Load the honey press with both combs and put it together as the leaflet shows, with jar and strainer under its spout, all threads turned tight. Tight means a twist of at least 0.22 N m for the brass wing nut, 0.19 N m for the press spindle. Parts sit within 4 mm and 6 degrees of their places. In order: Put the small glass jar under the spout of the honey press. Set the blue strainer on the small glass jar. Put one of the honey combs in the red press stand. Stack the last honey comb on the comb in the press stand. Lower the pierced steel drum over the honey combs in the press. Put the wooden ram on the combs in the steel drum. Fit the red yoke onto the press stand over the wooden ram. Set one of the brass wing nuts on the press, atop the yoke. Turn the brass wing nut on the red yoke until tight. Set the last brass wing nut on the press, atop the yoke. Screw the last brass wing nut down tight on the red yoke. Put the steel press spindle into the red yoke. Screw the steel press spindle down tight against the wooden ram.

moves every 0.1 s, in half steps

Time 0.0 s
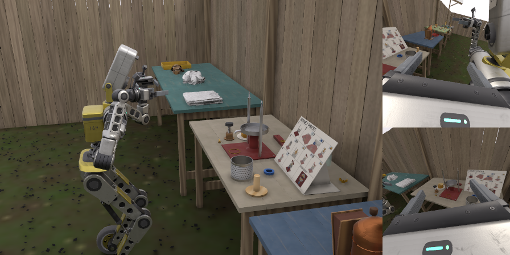C520 R458613692576507564565493424110e397674629 L430634806533507406406502467110e409702862

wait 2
L501498498
L504496498502502501500
L507494498502504501500
L510490497503506502500
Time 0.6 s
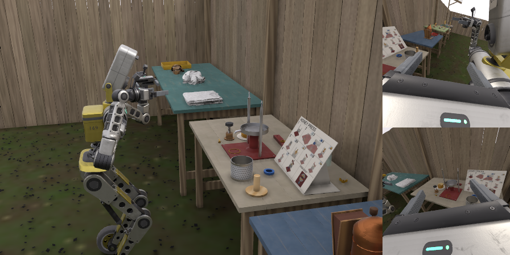C520 R458613692576507564565493424110e397674629 L431633806532508406405502468110e410701862

L514488495503506502500
L518486493505506504500
L522486492505506504500
L526484490506506505500
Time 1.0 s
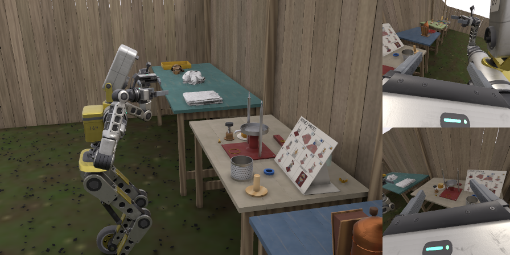C520 R458613692576507564565493424110e397674629 L434630804527512404404500473110e414695864

L529482489508506506500e519460512
L533482487509506507500e516456515
L537482485508504509500e515452514
L541484486510502510500e516448512
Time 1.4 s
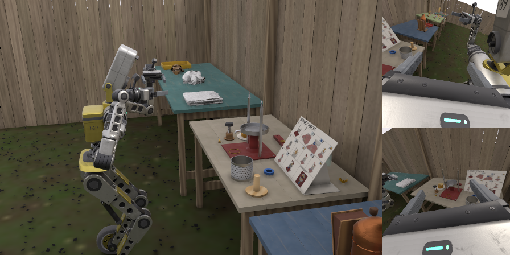C520 R458613692576507564565493424110e397674629 L442626801521520404403496478110e418685866

L545484487513500510500e516444512
L551486489514498511500e509442515
L555488492513494513500e505438514
L558490497513490513500e504436511
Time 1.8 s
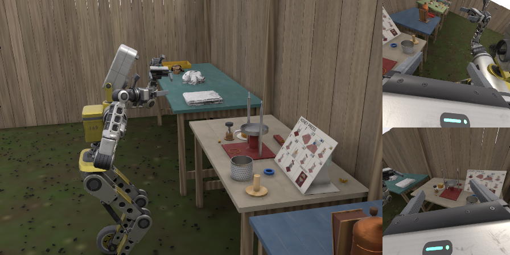C520 R458613692576507564565493424110e397673630 L453623799520532407403490476110e420672869

L563492503514486511500e497434513
L569494513514482511500e492432514
Re503502500 L570494524513480513500e489434511
L569494535513476513500e485436509
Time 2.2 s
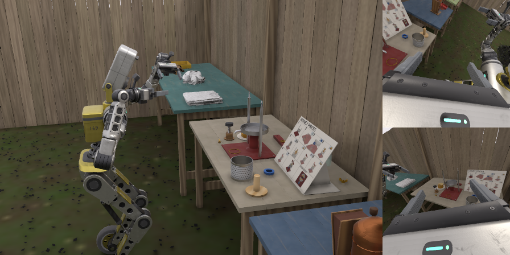C520 R458613692576507564565493424110e397674629 L468622801527544414408484463110e419657872

L569494548514472511500e477434510
L567494564514468508500e471440511
L564490580511464506500e470444510
L560490592508464506500e465448509
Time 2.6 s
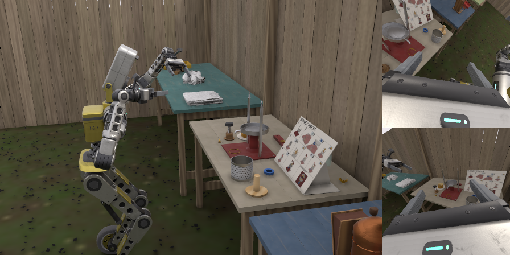C520 R458613692576507564565493424110e397674629 L483620815542554427421483441110e414644874

L553490602506464505500e465452506
L548490608506462502500e466456504
L543492614506462499500e466462504
L534494620507464498500e466468504
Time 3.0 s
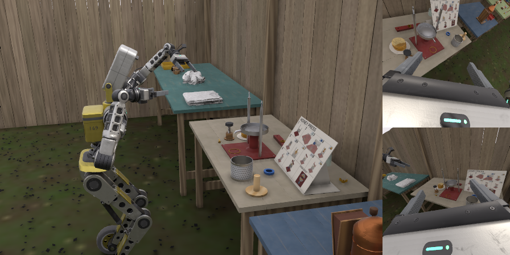C520 R458613692576507564565493424110e397674629 L493618839559558444441484421110e407634874

L523494627507464498500e468472503
L513490631506464495500e468474503
L502490635506464495500e468478503
L490490634506464495500e468480503
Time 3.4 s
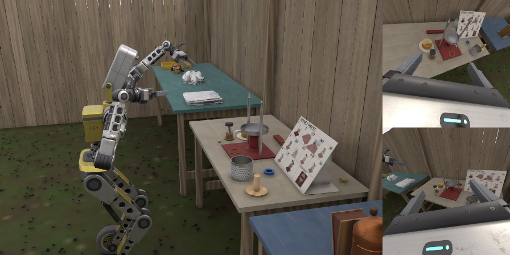C520 R458613692576507564565493424110e397674630 L496616868573558465464490407110e400628875

L481488629506464495500e468482503
L472488625505466494500e469484504
L464490619504470495500e472488501
L459490612505472496500e477490500
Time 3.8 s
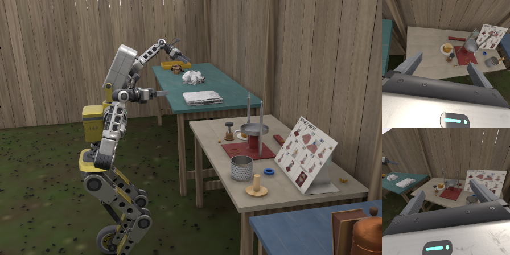C520 R458613692576507564565493424110e397674629 L490614896582556487488494401110e393625875

L457490601505472496500e476492502
L455492591505474496500e476494502
L456494583505478496500e479494501
L459496569504482498500e483496502
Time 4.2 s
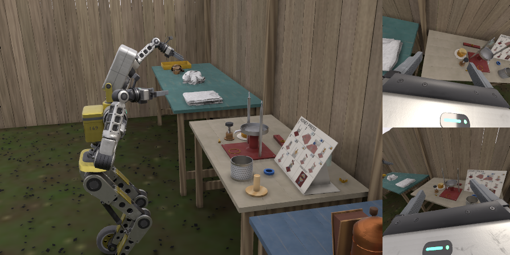C520 R458613692576507564565493424110e397674629 L480612917584554505507498400110e388623876

L464496556502484497500e485498503
L470498545502486497500e486496502
L476498534503490500500e493498499
L483498522502494501500e498498499
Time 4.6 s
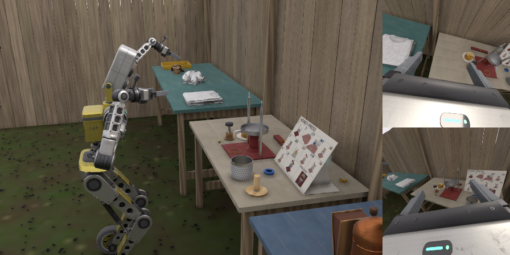C520 R458613692576507564565493424110e397674629 L473611928584553515517500402110e386622876

L491500511500496500500
L498500503
hold
hold
B501500500
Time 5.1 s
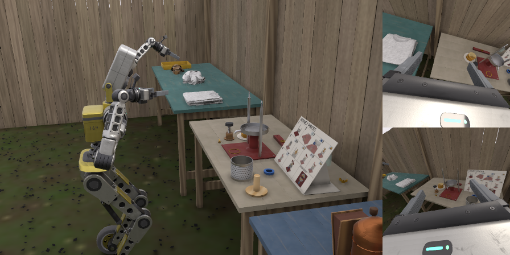C520 R458613692576507564565493424110e397674629 L472611929584552516519500402110e385622876

B508500500
B520500500
B532500500
B543500499
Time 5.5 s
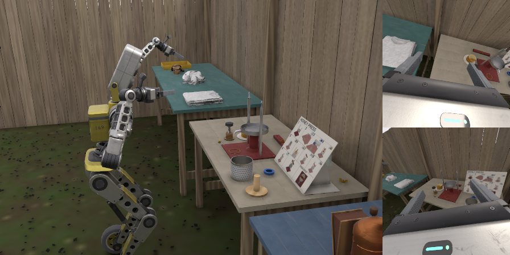C520 R467613693576507564565493424110e405674631 L482611931584552516519500402110e393622878

B551500499
B557500500
B561500500
B563500499
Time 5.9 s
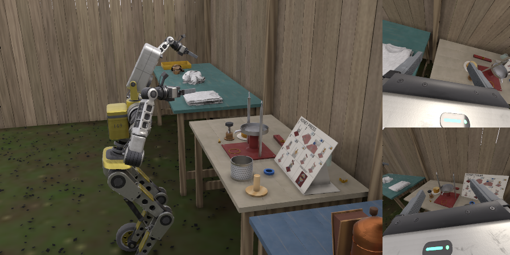C520 R493613699576507564565493424110e429674636 L507611936584552516519500402110e417622882

B562500499
B559500500
B553500500
B545500500
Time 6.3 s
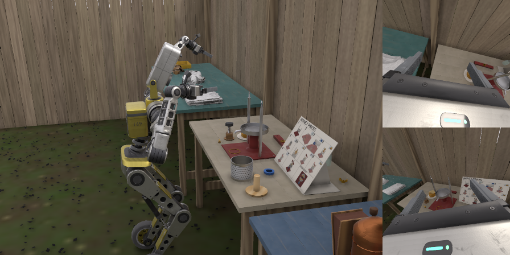C520 R518613703576507564565493424110e454674641 L533611941583553516519500402110e443622888

B535500499
B524500499
B511500500
B503500498
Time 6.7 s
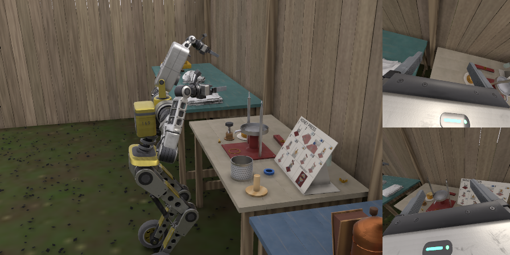C520 R527613705576507564565493424110e465674643 L542611943583553516519500402110e455622890

B501500492
B503500483
B506500474
L503500500 B508500466
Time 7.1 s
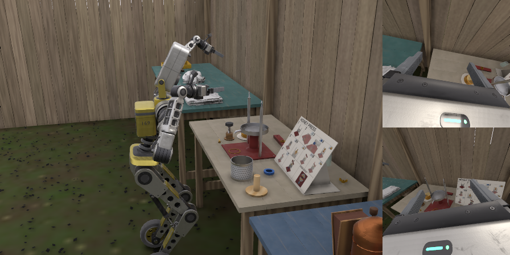C520 R524613700580507559560493420110e461674643 L554611937584552511513500401110e462622889

L504500498 B510499458
R498500499 B511499451
R500500497 B513500445
B514500439
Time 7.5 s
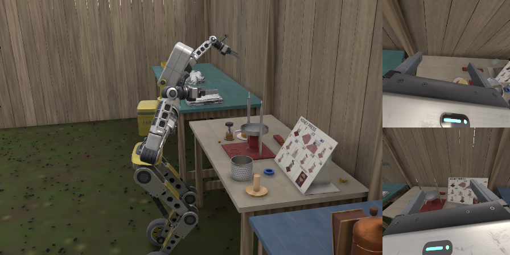C520 R517613689589507546546493412110e447674642 L584611917585552497497500400110e484622886

L502500501 B515499433
B516499429
L501498496 B517499425
B517498423
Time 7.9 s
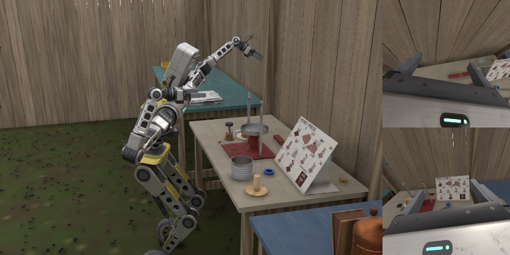C520 R505613675597507525525493404110e426674645 L621611882582553478475500403110e516622874

B517498421
B518499420
B518499419
R500500500 B517499420
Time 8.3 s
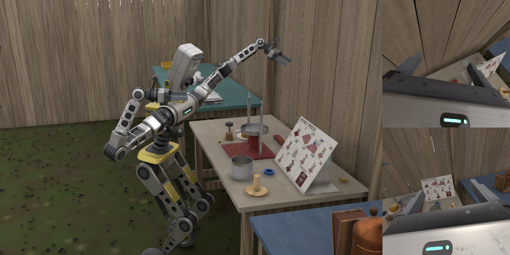C520 R488613663600507500501493400110e404674653 L652611835574553459452500413110e548622854

B517499423
B517499426
B516499429
B515499433
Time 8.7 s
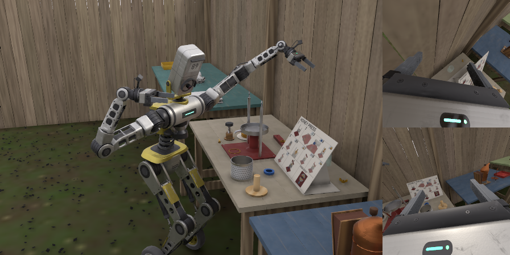C520 R470613656597507478478493403110e386674666 L669611787563553443433500426110e572622828

B513499438
B512499444
R502500501 L500500503 B511499451
L500500503 B510500459
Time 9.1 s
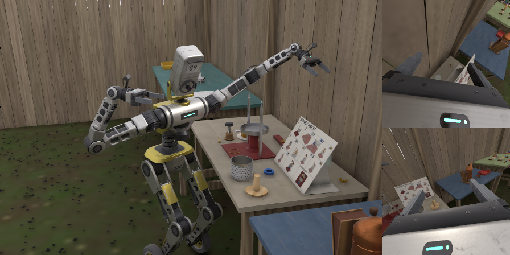C520 R456613654592507462462493408110e374674678 L674611750553553433422500438110e586622805

B508500466
B506500474
R500500500 B503500482
L499500504 B502500491
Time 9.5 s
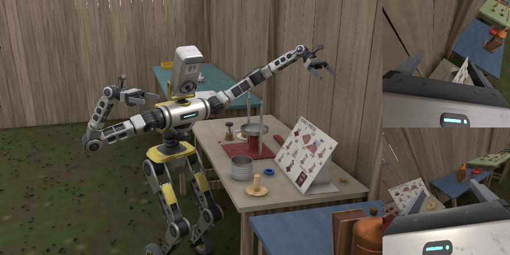C520 R450613654589507455456493411110e370674685 L674611734548553430417500444110e591622793

R502500501
L500500503
hold
hold
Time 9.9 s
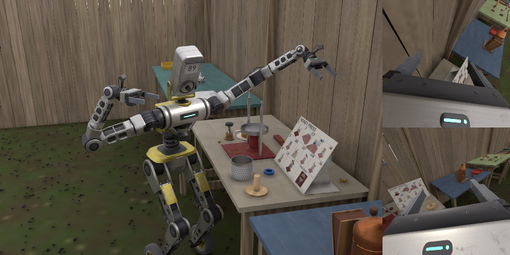C520 R451613653589507455456493411110e370674685 L675611734548553430417500444110e592622793

hold
L500502500
R500510500e500510500 L500510500e500510500
R500526500e500526500 L500526500e500526500
R500540500e499540502 L500540500e502540501
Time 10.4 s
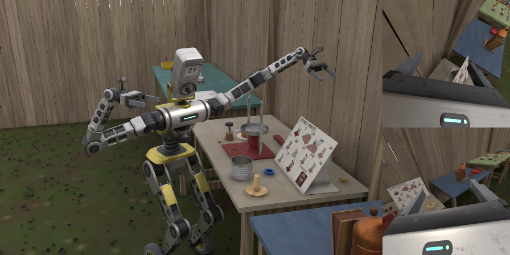C520 R451617653589507455456493411110e370677685 L674615734548553430417500444110e592625793

R500548500e499548504 L500548500e501546506
R500552500e501550506 L500552500e501548508
R500546500e500546503 L500546500e501546506
R500536500e500536497 L500536500e500538497
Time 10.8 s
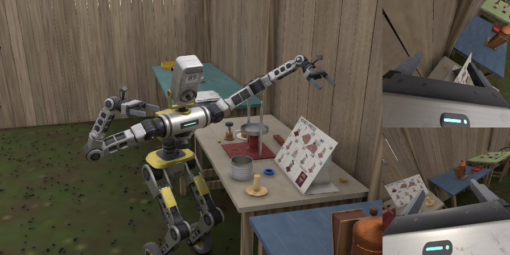C520 R451628654589507455456493411110e370687686 L675626734548553430417500444110e592636795

R500524500e500524490 L500524500e498528486
hold
R500500500
hold
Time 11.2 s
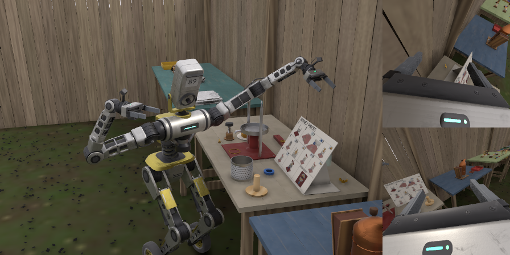C520 R451630654589507455456492411110e370690685 L674628734548552430417500444110e592639792

hold
hold
L510524510500502500464
L523548520498504499500e516538515
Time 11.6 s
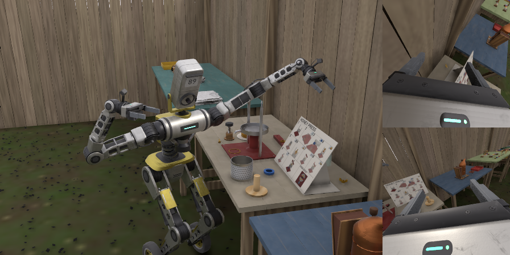C520 R450630653589507455456493411110e370690685 L676631736547552429417500445084e592640793

L530568526498506499500e522552517
L529580528500508500500e514550521
L525586527500510500500
L519588525500514500500
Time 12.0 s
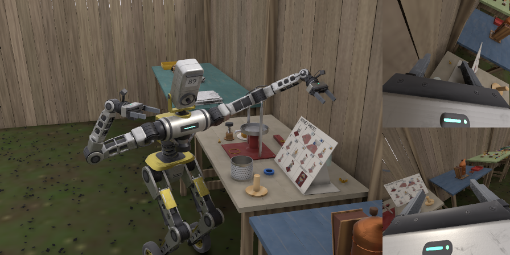C520 R451630654589507455456493411110e370690685 L682649741542552426413500451074e596651798

L513584520502516501500
L508580516502516501500
L503578512503516500500
L500580510503516500500
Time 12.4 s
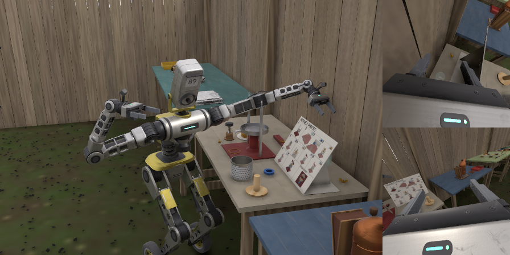C520 R451630654589507455456493411110e370690685 L683667745532553422408500462074e597659799

L497578508503516502500
L496578505503514502500
L498578499503510500500
L500578497502506501500
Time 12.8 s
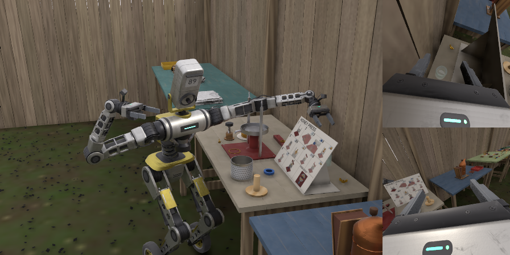C520 R451630654589507455456493411110e370690685 L683685745524555420404500471074e599665799

L500574497
L499572494
L501568493500498500500
L503562490500496500500
